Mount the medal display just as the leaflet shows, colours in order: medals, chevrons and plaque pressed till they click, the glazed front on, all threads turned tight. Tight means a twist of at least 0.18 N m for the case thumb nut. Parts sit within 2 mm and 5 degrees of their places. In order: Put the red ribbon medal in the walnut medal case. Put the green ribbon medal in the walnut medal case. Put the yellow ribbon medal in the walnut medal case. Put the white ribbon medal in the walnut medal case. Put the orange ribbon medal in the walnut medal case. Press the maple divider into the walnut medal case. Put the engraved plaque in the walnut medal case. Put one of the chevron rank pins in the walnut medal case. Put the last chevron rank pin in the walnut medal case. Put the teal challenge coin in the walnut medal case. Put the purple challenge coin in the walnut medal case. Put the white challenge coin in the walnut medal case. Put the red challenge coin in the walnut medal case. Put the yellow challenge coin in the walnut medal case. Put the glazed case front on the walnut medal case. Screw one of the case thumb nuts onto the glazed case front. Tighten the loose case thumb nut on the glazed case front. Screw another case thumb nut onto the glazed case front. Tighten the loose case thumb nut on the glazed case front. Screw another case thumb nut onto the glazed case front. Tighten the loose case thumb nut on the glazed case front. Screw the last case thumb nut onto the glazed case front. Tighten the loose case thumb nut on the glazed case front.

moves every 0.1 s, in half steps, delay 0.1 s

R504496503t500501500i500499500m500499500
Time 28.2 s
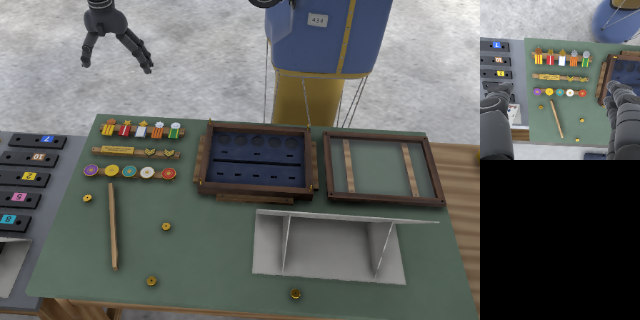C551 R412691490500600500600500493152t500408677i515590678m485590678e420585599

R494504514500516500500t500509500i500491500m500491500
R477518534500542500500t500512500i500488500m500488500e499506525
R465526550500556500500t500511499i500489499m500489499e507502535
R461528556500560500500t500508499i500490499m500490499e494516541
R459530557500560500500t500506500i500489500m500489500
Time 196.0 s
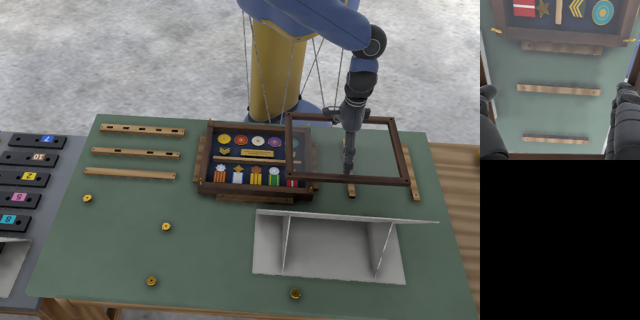C551 R579745461501600499506501600152t500390662i515603673m485603673e490614503

R395496511i500528469m500527471e405534530
R397494510i500528469m500527471
R397494510i500528470m500527472
R399494509499502503500t500463464i500527470m500526472
R402494510i500527469m500526472
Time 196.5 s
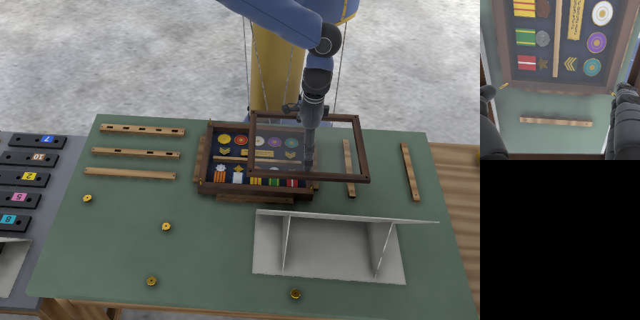C551 R550745463501600498505502600152t500390661i515603673m485603673e462623513

R406494510i500528469m500526472
R417496509i500528469m500527472
R425498507t500464464i500528469m500527472e437574530
R431498506i500528469m500527471
R443504507t500464464i500528469m500527471e457552526
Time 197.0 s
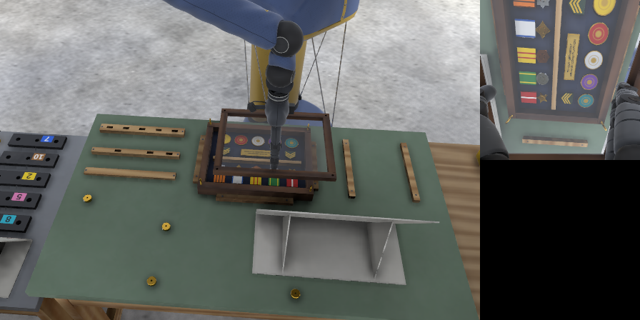C551 R526745465501600498506502600152t500390661i515603674m485603674e439641525

R456506507i500528469m500527471e473520523
R462504506t500464464i500528469m500527471e481500521
R471506506i500528469m500527471e489488517
R482510505t500464464i500528469m500527471e496488509
R492506502i500528469m500527471e497494504
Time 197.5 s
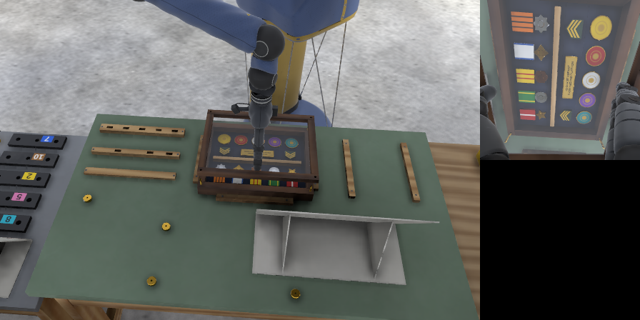C551 R516749466500600498506502600152t500390661i515603673m485603674e431647531

Rt500464465i500528470m500527472e498500501
Ri500528469m500527472
Rt500464465i500528469m500527472
Rt500464465i500528469m500527472
R502494504i500528469m500527472
Rt500464465i500528469m500527472
Rt500464465i500528469m500527471
Rt500464465i500528469m500527471
Ri500528469m500527471
Rt500464465i500528469m500527471
Ri500528469m500527471
Ri500528469m500527471
Rt500464465i500528469m500527472
Ri500528469m500527472
Ri500528469m500527472
Ri500528469m500527472
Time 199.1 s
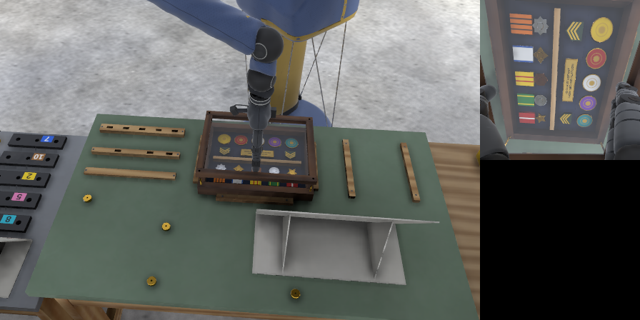C551 R515750466499600498506502600152t500390661i515603674m485603674e431646531

Ri500528469m500527472
R502500504504500498500t500464465i500528469m500527472e505494497
R504508503508500498500i500528469m500527472e512484492
R504508503i500528469m500527471e513484491
R502506504502500499500i500528469m500527471e508482498
R500502504t500464464i500528469m500527471e505482502
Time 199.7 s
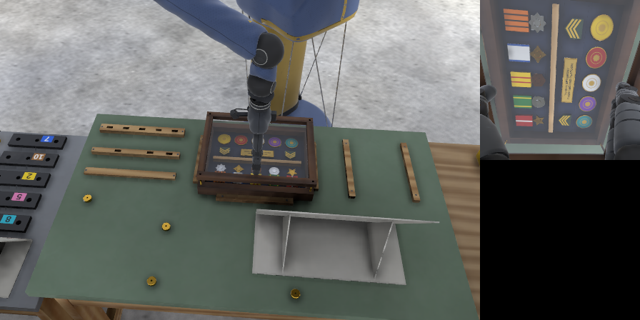C551 R516752466500600502506498600152t500390661i515603674m485603674e433643530

R500502504i500528469m500527471e505482502
R502502504t500464464i500528469m500527471e509480500
R501502502i500528469m500527471e507480501
Rt500464464i500528469m500527471e503490501
Ri500528469m500527471
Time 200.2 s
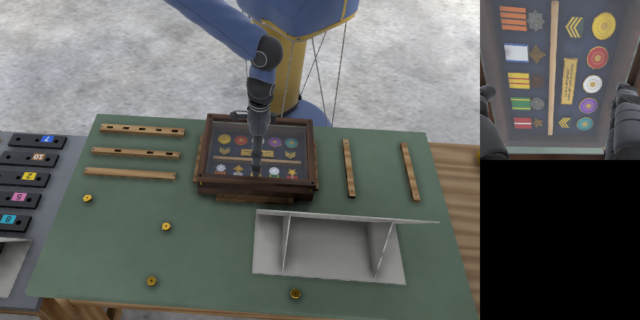C551 R515755466501600502506498600152t500390661i515603673m485603674e436636531

Rt500464464i500528469m500527471
Ri500528469m500527471
Rt500464465i500528470m500527472
R502496504i500528470m500527472
R502506504500500500500t500464465i500528470m500527472e504498495
R501514502i500528469m500527471e510492493
R501518502t500464465i500528470m500527472e512490492
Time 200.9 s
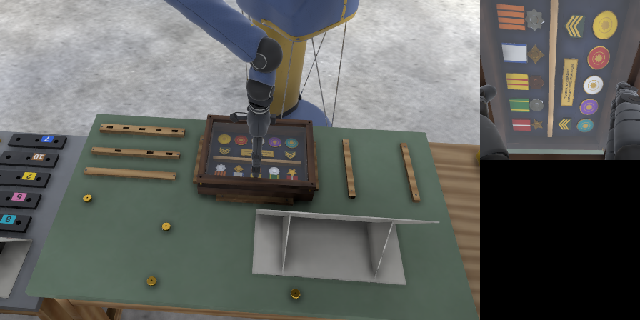C551 R515756466501600502507498600152t500390661i515603674m485603674e436635530

R500516504i500528469m500527472e509490495
R500512504i500528469m500527472e506498495
R501504502i500528469m500527471e504508494
R501500502t500464465i500528469m500527472
Ri500528469m500527472
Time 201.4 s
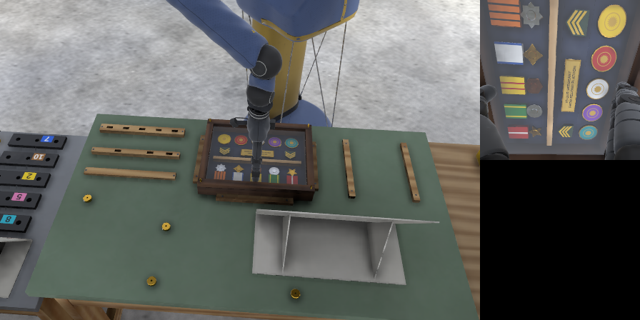C551 R515761466501600503507497600152t500390661i515603673m485603674e439632529

Ri500528469m500527472
Ri500528469m500527471
Rt500464465i500528469m500527472
Rt500492496i500515487m500513489
Rt500497501i500505495m500502497
Rt500507508i500500498m500499499
Rt500512511i500490505m500490505
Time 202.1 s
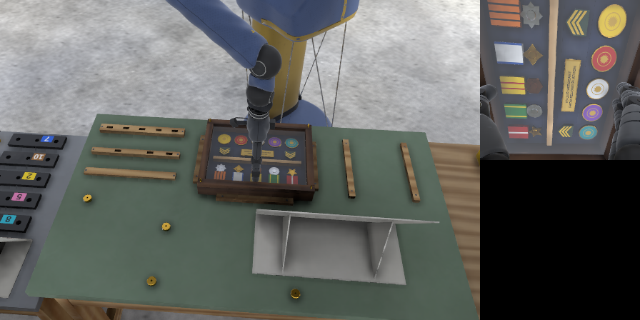C551 R515761466501600502507498600152t500390663i515604671m485604672e438633529

Rt500519512i500487507m500487506
Rm500489505
Rt500513507i500492504m500493504
Rt500512506i500493503m500494503
Rt500513506i500493503m500494503
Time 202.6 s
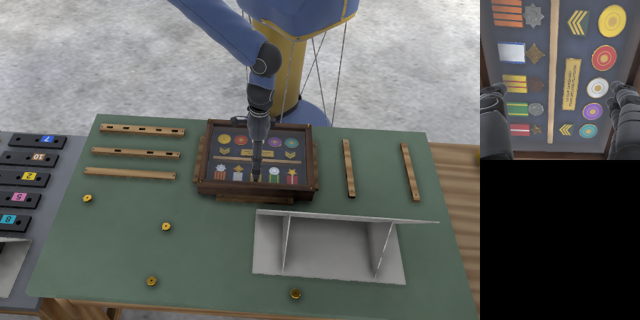C551 R516760466501600501506499600152t500401672i515595676m485594676e438632529

R498500505t500516504i500489502m500489502
R498488505t500519503i500485501m500485501
R490474503i500487500m500487500
R477456498t500511501i500489500m500490500
R458444492503496501500t500506500i500488500m500489500
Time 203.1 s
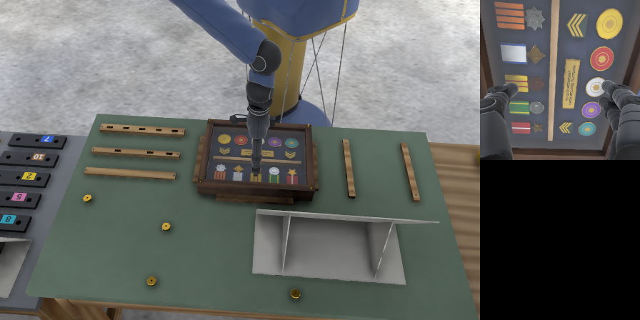C551 R515757466501600501506498600137t500419677i515579678m485579678e438631531

R431452484500488500500t500505500i500488500m500489500
R409468477500480500500t500504500i500488500m500489500
R399484473500478500500t500506500i500488500m500489500
R398494471499478503500t500508500i500488500m500489500
R396496472499478503500t500510500i500488500m500489500
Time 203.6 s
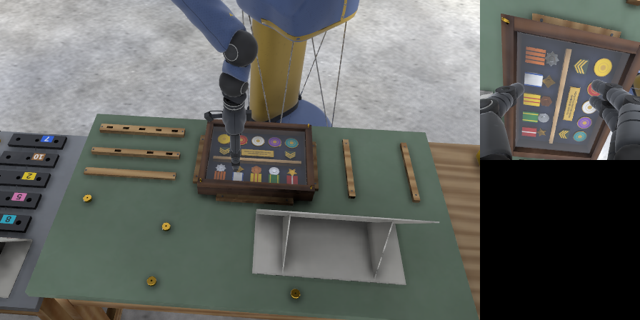C551 R494748460501600502494498600111t500428677i515561678m485562678e434623541

R397496474498478501500t500510500i500488497m500488500e498478519
R397496474498478501500t500510500i500488492m500488496
R397496474498478501500t500509500i500487486m500488490
R397496474496478502500t500509500i500488486m500487483
R397496474496478502500t500509499i500489491m500489487
